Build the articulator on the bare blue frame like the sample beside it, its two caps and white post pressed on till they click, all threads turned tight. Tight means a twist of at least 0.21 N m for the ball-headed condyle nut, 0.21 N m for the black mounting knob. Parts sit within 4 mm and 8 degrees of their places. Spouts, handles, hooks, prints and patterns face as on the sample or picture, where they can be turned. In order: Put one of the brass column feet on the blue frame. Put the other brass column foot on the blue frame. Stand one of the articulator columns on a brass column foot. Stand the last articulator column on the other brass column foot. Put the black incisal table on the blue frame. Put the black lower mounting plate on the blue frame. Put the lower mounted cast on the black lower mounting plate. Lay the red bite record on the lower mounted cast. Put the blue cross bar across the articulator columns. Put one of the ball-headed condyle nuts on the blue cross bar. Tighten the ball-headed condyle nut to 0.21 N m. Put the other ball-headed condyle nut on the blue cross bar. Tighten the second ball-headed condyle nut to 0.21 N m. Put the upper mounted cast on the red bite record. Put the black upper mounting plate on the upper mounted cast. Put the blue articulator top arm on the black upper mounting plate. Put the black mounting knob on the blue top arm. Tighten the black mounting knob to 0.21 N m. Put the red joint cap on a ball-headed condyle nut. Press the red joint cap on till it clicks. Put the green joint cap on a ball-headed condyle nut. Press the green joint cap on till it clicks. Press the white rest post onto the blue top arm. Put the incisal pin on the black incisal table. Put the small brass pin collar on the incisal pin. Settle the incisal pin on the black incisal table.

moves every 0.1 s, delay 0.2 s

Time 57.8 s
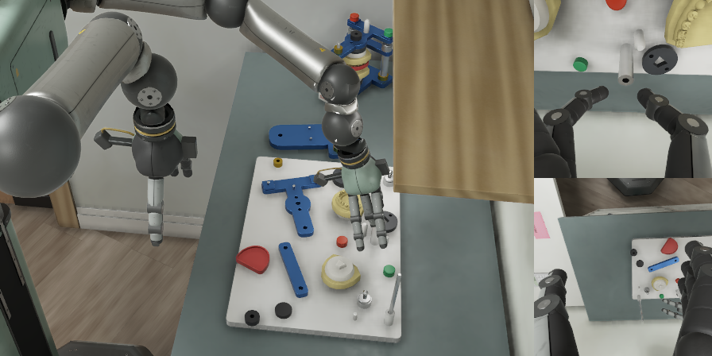C544 R461711455500600500510500600126t500425645i523574647m500574647r477574647e441620386 L557776510537593492519501598032t500526645i523397629m500476646r477397629e482689569

hold
hold
L499505501
L499511501
L499516501
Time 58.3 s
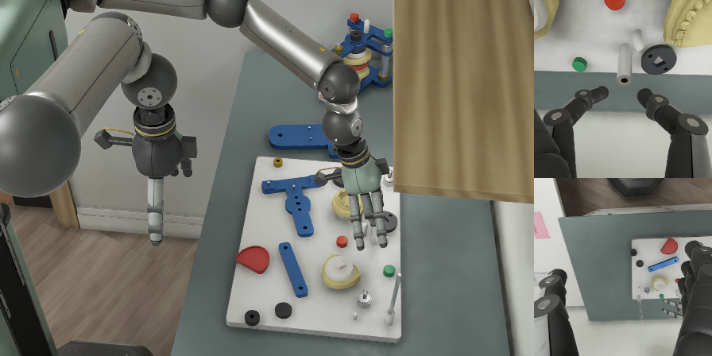C544 R461711455500600500510500600126t500425645i523574647m500574647r477574647e441620386 L557777510537592492519501598032t500526645i523397629m500476646r477397629e482690569

L499517501
L499514500
L498510500
L498505501
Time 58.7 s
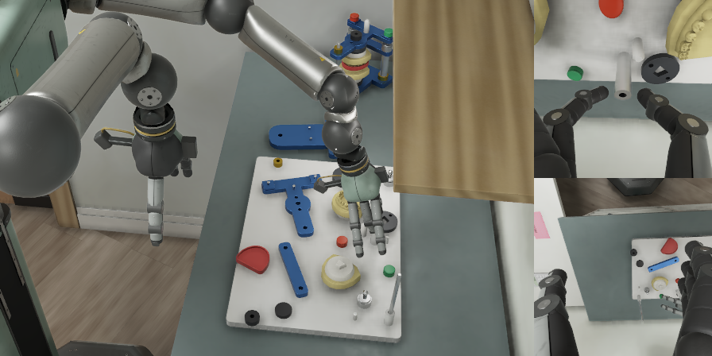C544 R461711455500600500510500600126t500425645i523574647m500574647r477574647e441620386 L558784511537593492519501598032t500526645i523397629m500476646r477397629e481693567

hold
hold
hold
L499499500t500497500m500503500
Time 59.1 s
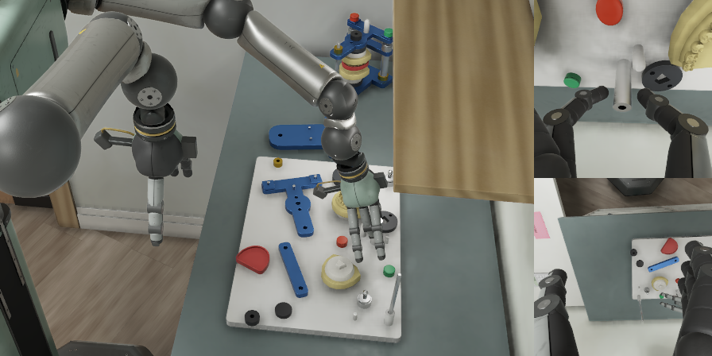C544 R461711455500600500510500600126t500425645i523574647m500574647r477574647e441620386 L557786511537593492519501598032t500526645i523397629m500476646r477397629e481694567

Lt500496500m500504500
Lt500496500m500504500
Lt500496500m500504500
Lt500496500m500504500
Lt500496500m500504500
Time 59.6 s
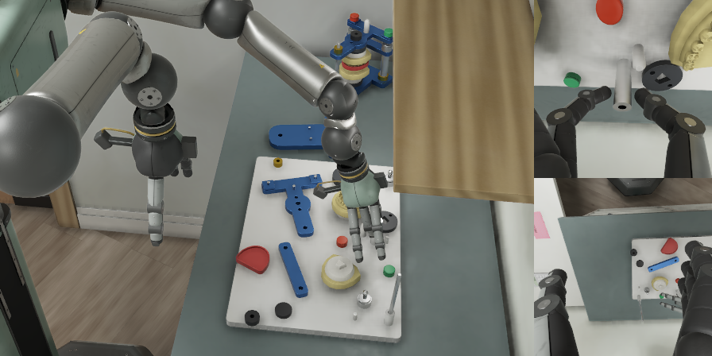C544 R461711455500600500510500600126t500425645i523574647m500574647r477574647e441620386 L558786510537593492519501598024t500522645i523397629m500480646r477397629e481694567

Lt500496500m500504500
Lt500496500m500504500
Lt500498500m500505500
Lt500496498i500502501m500508497r500501501
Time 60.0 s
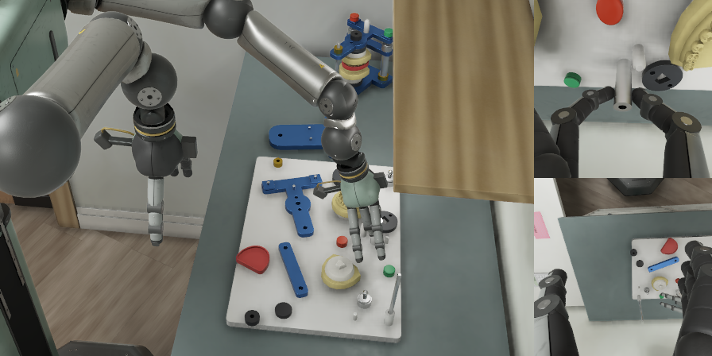C544 R461711455500600500510500600126t500425645i523574647m500574647r477574647e441620386 L557786510537593492519501598016t500518645i523397629m500484647r477397629e481694567

L499498501t500490496i500506505m500516493r500506505
L499497501t500485493i500506505m500523488
L499491500i500506505m500522490r500506505
L498483500t500485494i500506505m500522490r500506505
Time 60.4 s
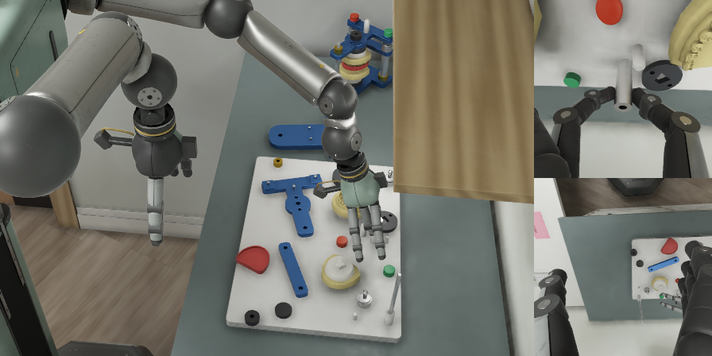C544 R461711455500600500510500600126t500425645i523574647m500574647r477574647e441620386 L558786511537593492519501598013t500517644i523402633m500486646r477402633e481694567

L498472502500499500500i500507505r500506505
L498464507500497500500i500507504r500507505
L497460518501495500500i500507504
L494462530501493500500i500507504e499480523
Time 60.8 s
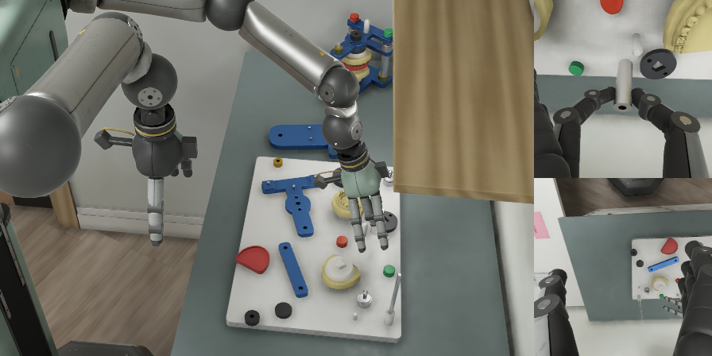C544 R461711455500600500510500600126t500425645i523574647m500574647r477574647e441620386 L557775512538592493517501599013t500516644i523410638m500486646r477408638e481689571

L492468541500491500500i500507504r500503502
L491476548500489500500i500507504r500503502
L491484553500488500500i500507503
L491490554500487500500
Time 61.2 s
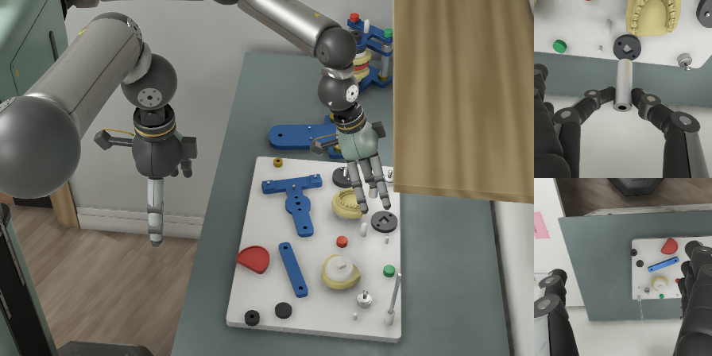C544 R461711455500600500510500600126t500425645i523574647m500574647r477574647e441620386 L555761528538592498504500600013t500516644i523418643m500486646r477413641e479682584

L491493553500487500500
L491494553500486501500
L491495552500486500500
L490495553501486500500e486494522
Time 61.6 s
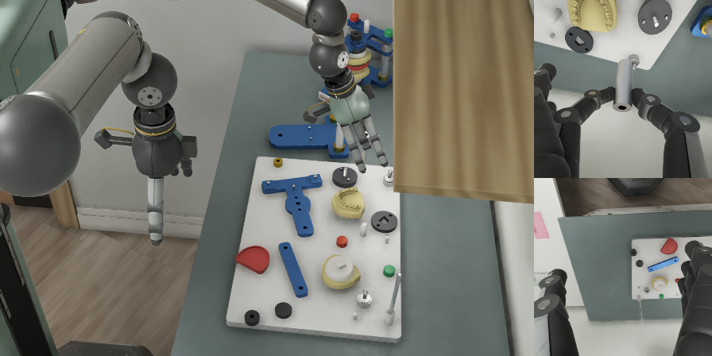C544 R461711456500600500510500600126t500425645i523574647m500574647r477574647e441620386 L552758552538592505484501599013t500516644i523423645m500486646r477414642e472681599

L490495554501485500500e485492522
L491495553500485500500
L491495552500487500500
L491495552501488500500
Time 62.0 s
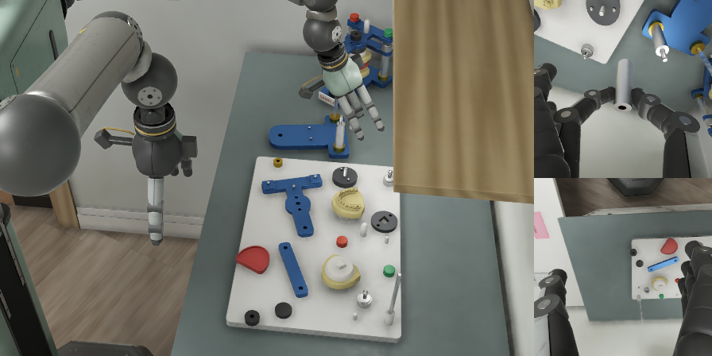C544 R461711456500600500510500600126t500425645i523574647m500574647r477574647e441620386 L549756576536592514463501593013t500516644i523423645m500486646r477414642e465678610

L491495553501488500500
L491495551500488500500
L491497545500491500500
L492499538500493500500
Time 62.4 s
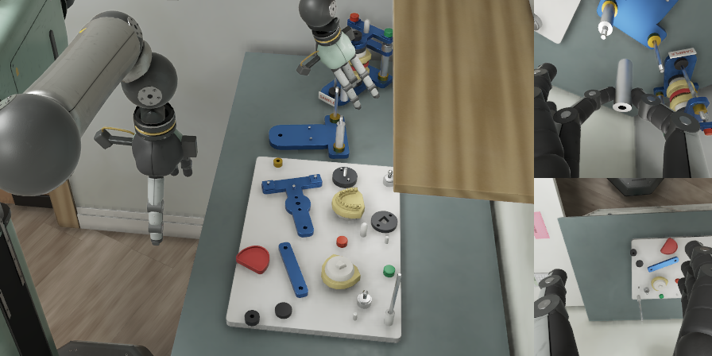C544 R461711456500600500510500600126t500425645i523574647m500574647r477574647e441620386 L545755599532592520447500585013t500516644i523423645m500486646r477414642e457677618

L495505525501495500500
L497509513501497500500
L498506503
L499500500
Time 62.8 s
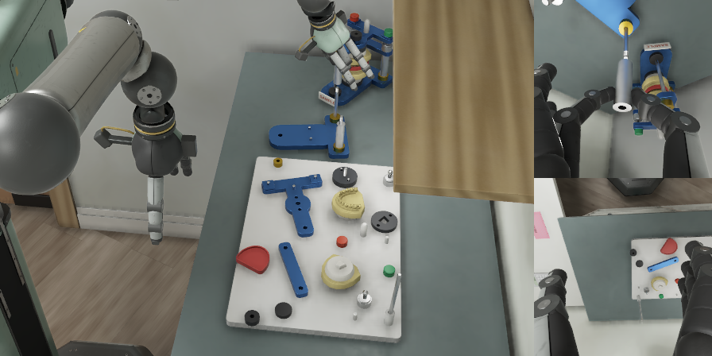C544 R461711456500600500510500600126t500425645i523574647m500574647r477574647e441620386 L544757612530592523440500580013t500516644i523423645m500486646r477414642e454678620

hold
hold
hold
hold
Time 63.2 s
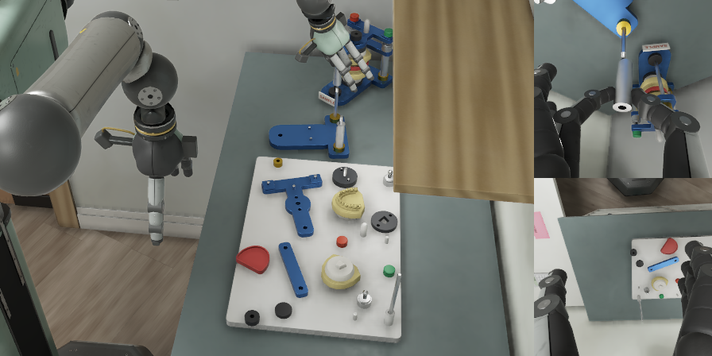C544 R461711456500600500510500600126t500425645i523574647m500574647r477574647e441620386 L544758612531592523440500580013t500516644i523423645m500486646r477414642e454678621

L499499498
L499498497
hold
hold
hold
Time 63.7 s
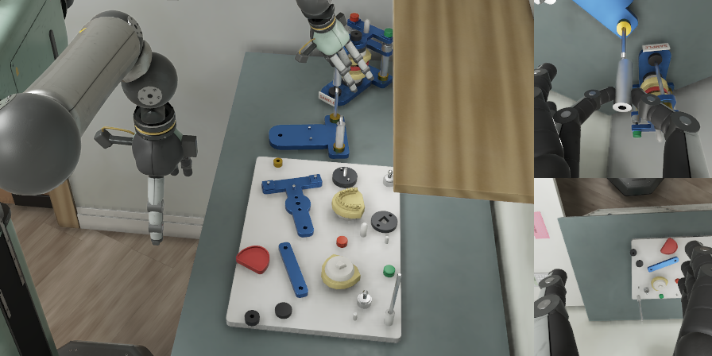C544 R461711456500600500510500600126t500425645i523574647m500574647r477574647e441620386 L544758612531592523440500580013t500516644i523423645m500486646r477414642e454678620

L498501500498500498500
L498504500497500497500
L498504500497500498500
L499502498
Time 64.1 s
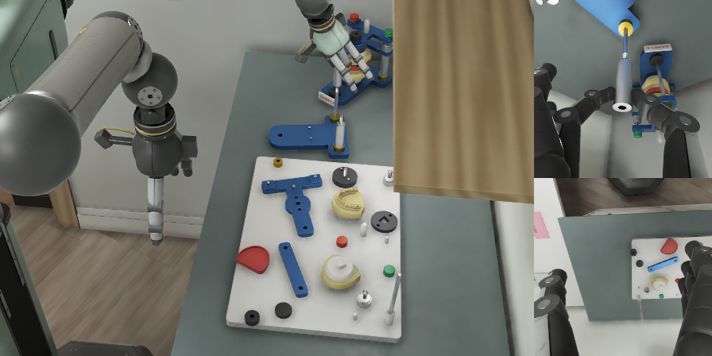C544 R461711456500600500510500600126t500425645i523574647m500574647r477574647e441620386 L544759612532592521440503580013t500516644i523423645m500486646r477414642e452678622

L499502499500500500500
L499503498
L499502498
L498501499
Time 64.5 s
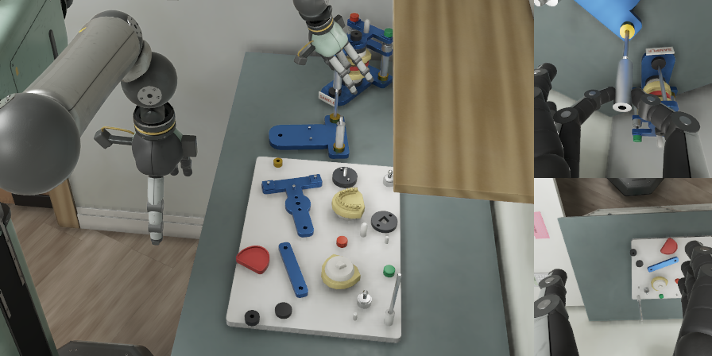C544 R461711456500600500510500600126t500425645i523574647m500574647r477574647e441620386 L544761612533592520440504580013t500516644i523423645m500486646r477414642e452679622

hold
hold
hold
hold
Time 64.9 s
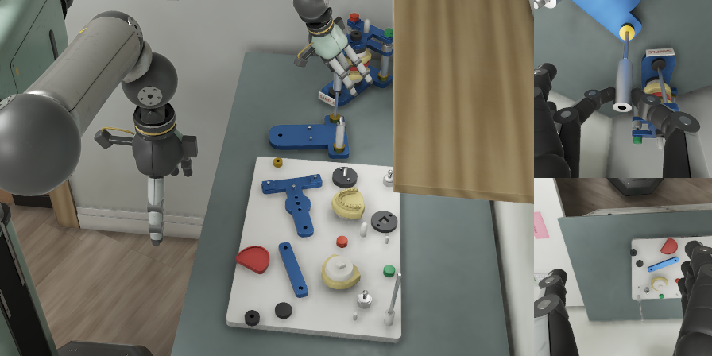C544 R461711456500600500510500600126t500425645i523574647m500574647r477574647e441620386 L544761612533592520440504580013t500516644i523423645m500486646r477414642e452679622

L499502499
L499506499
L499506499
L499504499
L499502499
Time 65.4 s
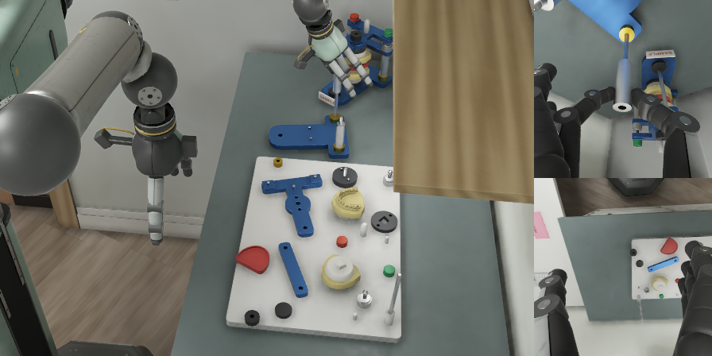C544 R461711456500600500510500600126t500425645i523574647m500574647r477574647e441620386 L544763612533592520440504580013t500516644i523423645m500486646r477414642e452680622

hold
hold
hold
L498503498
L498508498
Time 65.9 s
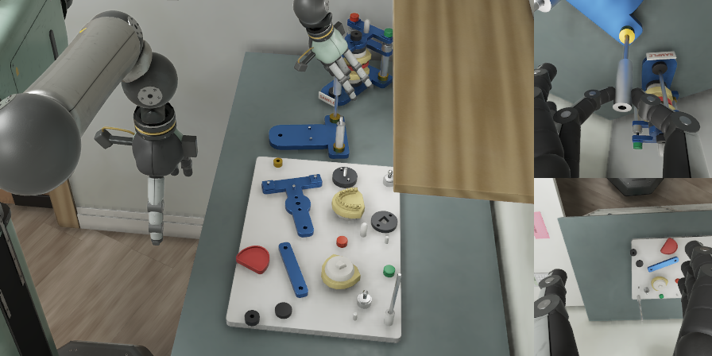C544 R461711456500600500510500600126t500425645i523574647m500574647r477574647e441620386 L544764612533592520440504580013t500516644i523423645m500486646r477414642e452681621

L499513499
L499517500
L498522499e503506496
L498524499
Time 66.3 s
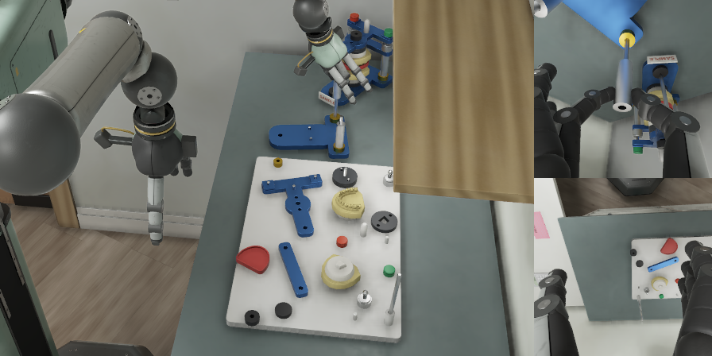C544 R461711456500600500510500600126t500425645i523574647m500574647r477574647e441620386 L544769612533592520440504580013t500516644i523423645m500486646r477414642e452683621

L499521499
L499518499
L499513499
L498508499
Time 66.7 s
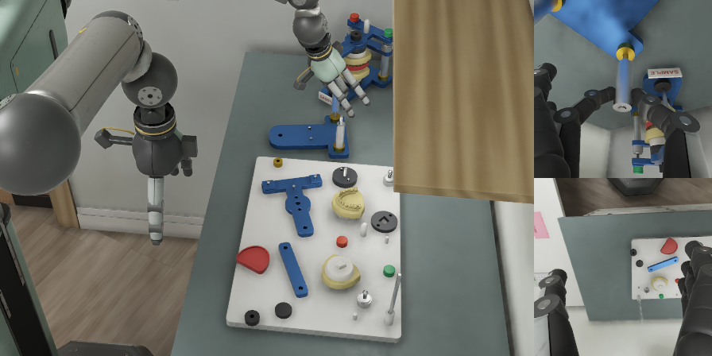C544 R461711456500600500510500600126t500425645i523574647m500574647r477574647e441620386 L544779612533592520440504580013t500516644i523423645m500486646r477414642e454686619

L499503499
hold
L498499499
hold
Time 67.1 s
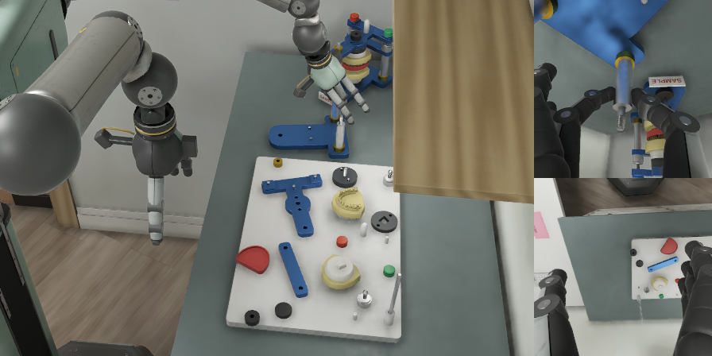C544 R461711456500600500510500600126t500425645i523574647m500574647r477574647e441620386 L544783612533592520440504580013t500516644i523423645m500486646r477414642e454687618

Lt500489496m500518492
L499499499t500496499m500506498
Lt500501500m500499500
hold
Lt500501500
Lt500501500m500500499
Lt500503500i500498499m500497500r500499499
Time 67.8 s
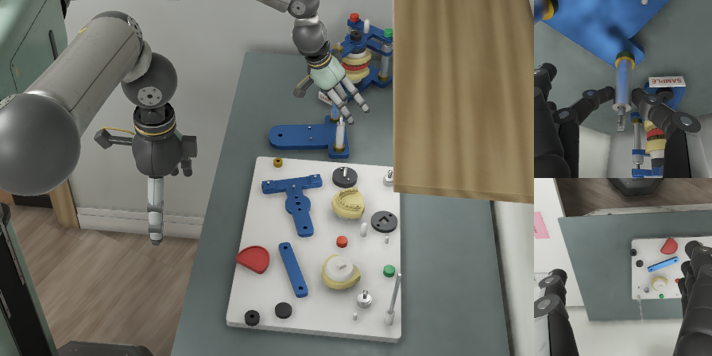C544 R461711456500600500510500600126t500425645i523574647m500574647r477574647e441620386 L544783612533592520440504580017t500518644i523423645m500484646r477414642e454687618

L499498499t500508500i500491495m500492500r500494496
Lt500512500i500487493m500489500r500491494
Lt500513500i500482490m500488500r500490493
Lt500508500i500487492r500492494
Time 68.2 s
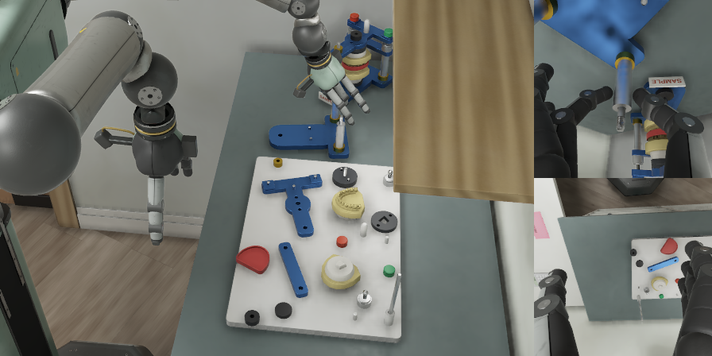C544 R461711456500600500510500600126t500425645i523574647m500574647r477574647e441620386 L544783612533592520440504580029t500524644i523416641m500477646r477409639e454687618

Li500490493
L499497499i500495495r500496496
L499491499t500501500i500496497r500496496
L498482499i500496496
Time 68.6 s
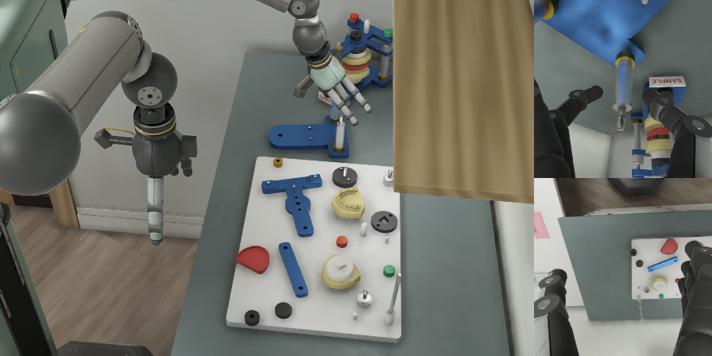C544 R461711456500600500510500600126t500425645i523574647m500574647r477574647e441620386 L544783612533592520440504580045t500532645i523402633m500469646r477402633e454687618

L498471499r500498498
L498464495i500497497
L494465481499501501500
L491470465499502502500
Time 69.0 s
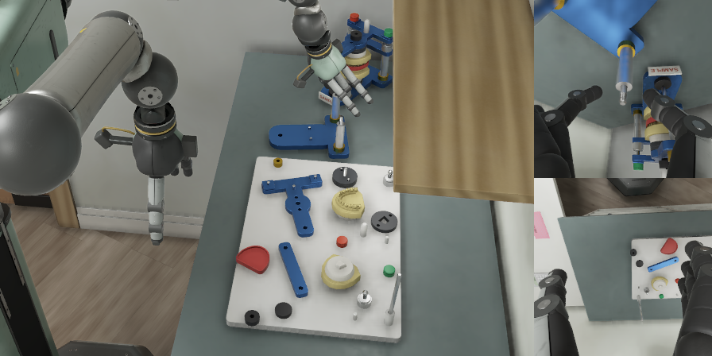C544 R461711456500600500510500600126t500425645i523574647m500574647r477574647e441620386 L543772611533592520440504580046t500532645i523399630m500469646r477404635e452683621

L489484454499503503500e512496491
L488496448498504503500e515501487
L487504445498504504500e517505484
L487507446498504504500e519506481
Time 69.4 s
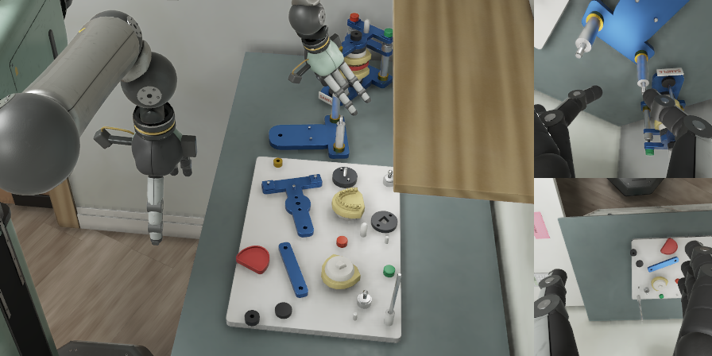C544 R461711456500600500510500600126t500425645i523574647m500574647r477574647e441620386 L539764593531594516444504583046t500532645i523398629m500469646r477404635e456681618

L487507446498504504500e521501479
L487507448498504504500e522494478
L487507447498505504500e524489475
L487507447498505504500e524491472
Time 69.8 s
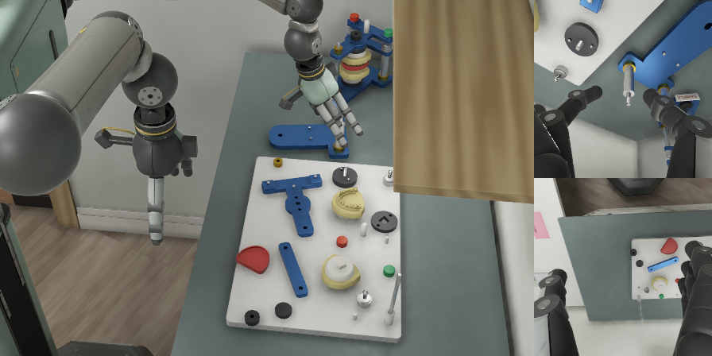C544 R461711456500600500510500600126t500425645i523574647m500574647r477574647e441620386 L533768569526596512449503586046t500532645i523398629m500469646r477404635e464681610

L487507447498505504500e523495469
L488507448498505504500e522496467
L487507447498505505500e522496463
L487507448498505505500e520497462
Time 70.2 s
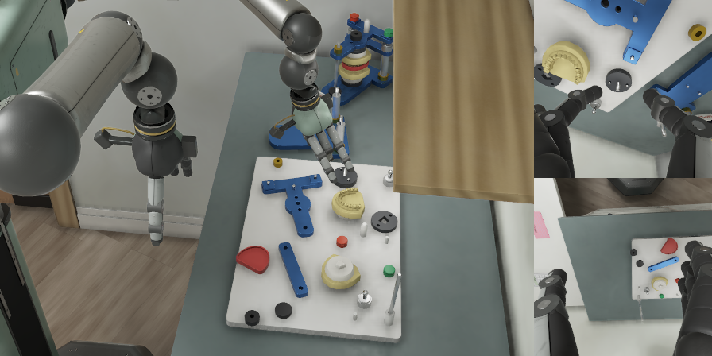C544 R461711455500600500510500600126t500425645i523574647m500574647r477574647e441620386 L528772546521598507456503590046t500532645i523398629m500469646r477404635e473678597

L488507448498505504500e518501460
L488508448498505504500e515506460
L487508446498505504500e513508458
L487507447499505504500
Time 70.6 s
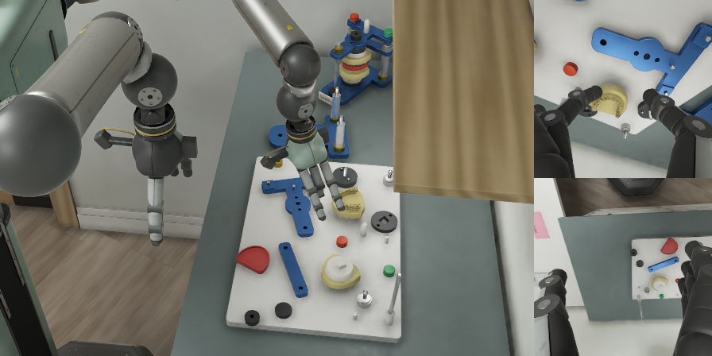C544 R461711455500600500510500600126t500425645i523574647m500574647r477574647e441620386 L522776523514599504462502593046t500532645i523398629m500469646r477404635e481678581

L487507448499505504500
L487508448498505504500
L487508447498504504500
L487507447499504504500
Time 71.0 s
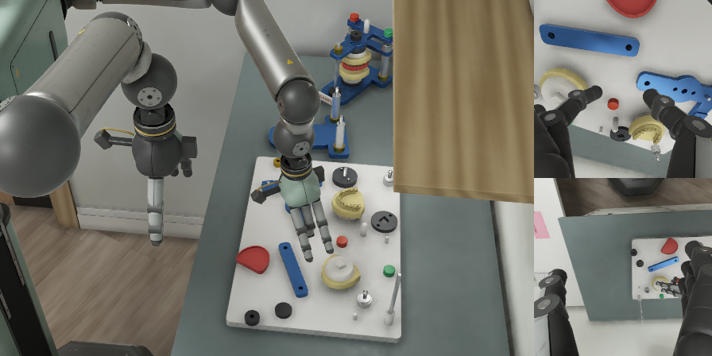C544 R461711455500600500510500600126t500425645i523574647m500574647r477574647e441620386 L516779499508600501469501595046t500532645i523398629m500469646r477404635e484682562

L487507448499504503500
L488507450499504502500e494505448
L489508456499503502500e491505453
L491509464499502502500e489506459
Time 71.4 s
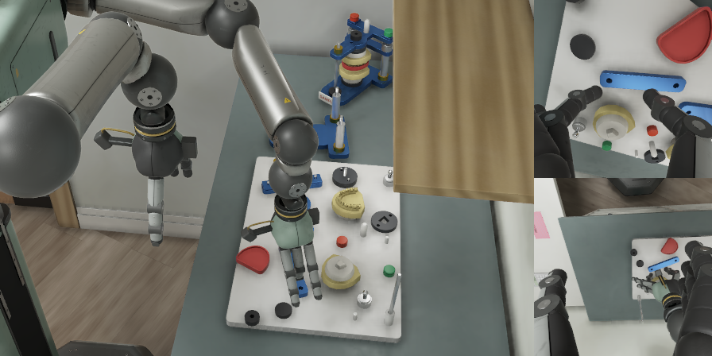C544 R461711455500600500510500600126t500425645i523574647m500574647r477574647e441620386 L511783476502600500475501597046t500532645i523398629m500469646r477404635e483685539

L493512478
L497511489499501500500
L498507497
hold
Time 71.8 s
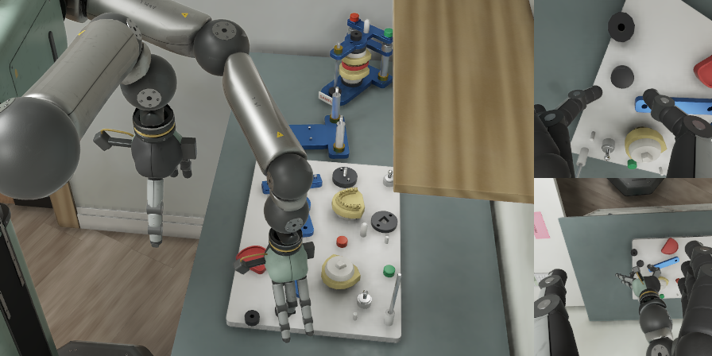C544 R461711455500600500510500600126t500425645i523574647m500574647r477574647e441620386 L508788464500600499477501597046t500532645i523398629m500469646r477404635e479688526

hold
L499499501
L499500501
L499504501
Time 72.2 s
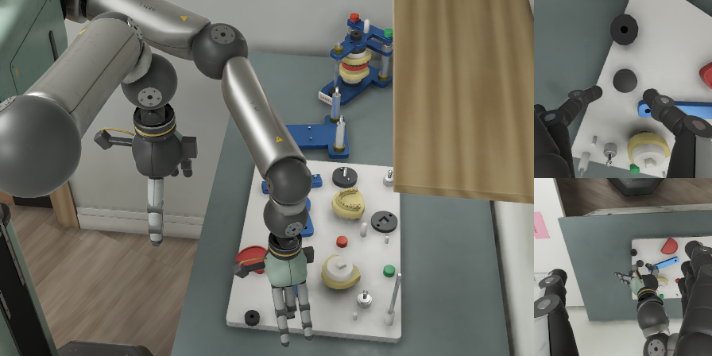C544 R461711455500600500510500600126t500425645i523574647m500574647r477574647e441620386 L508789464500600499477501597046t500532645i523398629m500469646r477404635e479689526

L499509502
L498512502
L498513501
L499511501
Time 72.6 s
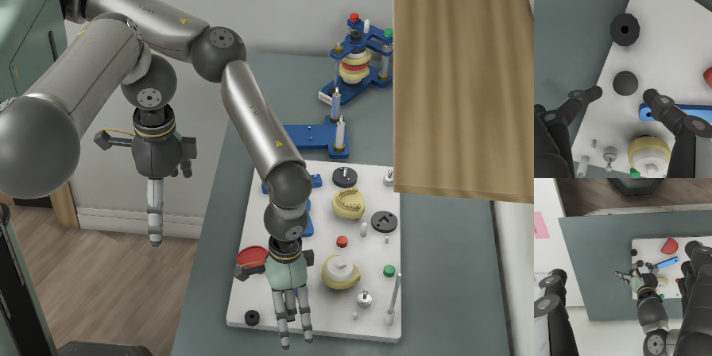C544 R461711455500600500510500600126t500425645i523574647m500574647r477574647e441620386 L508793464500600499477501597046t500532645i523398629m500469646r477404635e478691525

L499507501
L498503502
L499501502
hold
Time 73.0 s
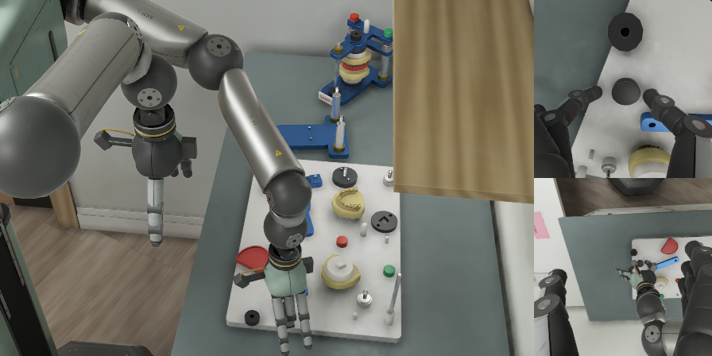C544 R461711455500600500510500600126t500425645i523574647m500574647r477574647e441620386 L508796464500600499477501597046t500532645i523398629m500469646r477404635e477693524

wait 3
L498499502
L498499503
L499499503501500500500
hold
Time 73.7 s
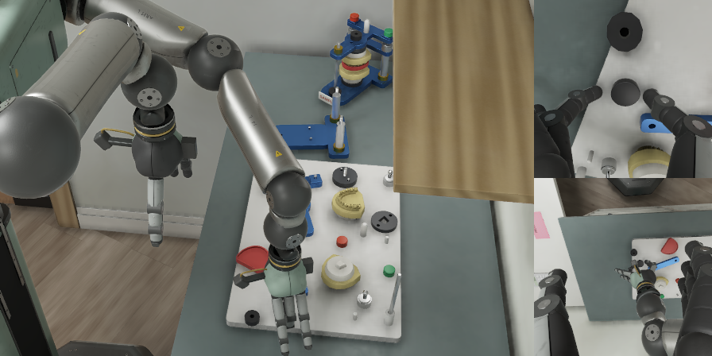C544 R461711455500600500510500600126t500425645i523574647m500574647r477574647e441620386 L508797464500600499477501597046t500532645i523398629m500469646r477404635e477693525

hold
Lr500493494
Lt500496500m500504500
hold
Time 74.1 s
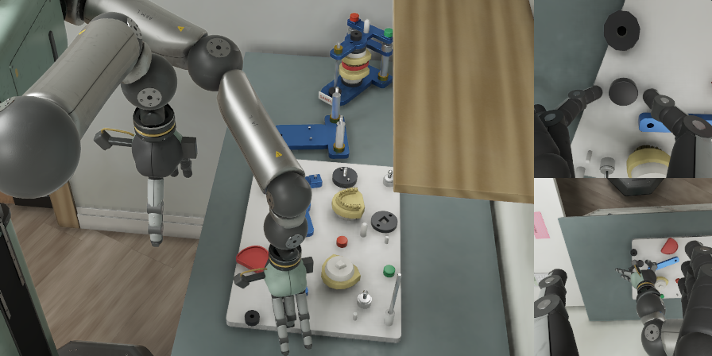C544 R461711455500600500510500600126t500425645i523574647m500574647r477574647e441620386 L508797465500600500477500597046t500532645i523398629m500469646r477404635e476693524

Lt500496500m500504500
Lt500496500m500504500
Lt500496500m500504500
Lt500496500m500504500
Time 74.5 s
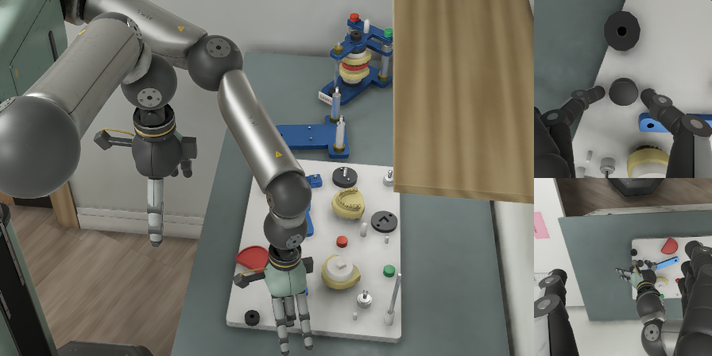C544 R461711455500600500510500600126t500425645i523574647m500574647r477574647e441620386 L508797465500600500477500597038t500529645i523398629m500473646r477400631e476693524

L498499502t500496500m500504500
Lt500496500m500504500
Lt500500501m500501500
L499498501t500497499i500502502m500507498r500499499
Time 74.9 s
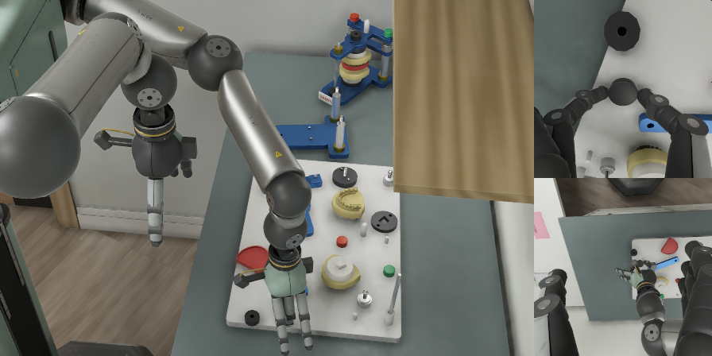C544 R461711455500600500510500600126t500425645i523574647m500574647r477574647e441620386 L508797465500600500478500597031t500525645i523398629m500476646r477400631e476693524

L499491501t500492498i500505505m500513496r500502502
L499483503t500490497i500506505m500516495r500506505
L499477510499499500500i500506505m500514495r500507506
L499475520500498500500t500488496i500506505m500515495r500507505
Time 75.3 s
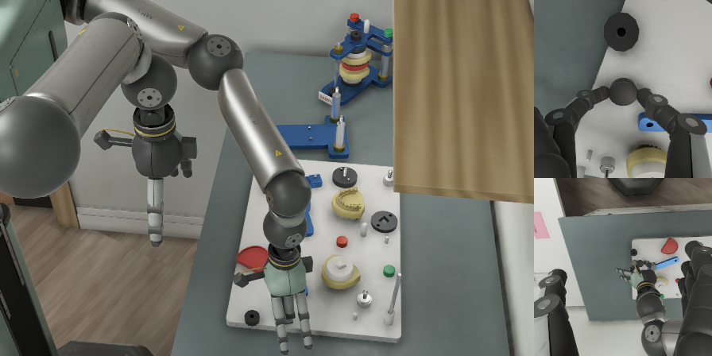C544 R461711455500600500510500600126t500425645i523574647m500574647r477574647e441620386 L508794465500600500478500597028t500524645i523400632m500479646r477401633e478691526

L499480536500496500500i500507505r500506504
L498488548500495500500i500507505r500505503
L499496554500494500500r500506504e507496551
L499499555500493500500i500505503r500506504
